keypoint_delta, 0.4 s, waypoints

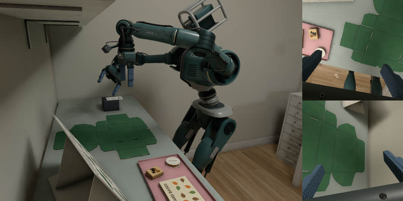R -242 292 1145, -27 63 -72, -54 -72 -43, 110. L -100 190 863, 0 100 0, -36 0 93, 110. Base. Camera 532, 0 30 95, 100 -2 0

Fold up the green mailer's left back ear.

R502517487586498541506599549 L500500500 B500500500
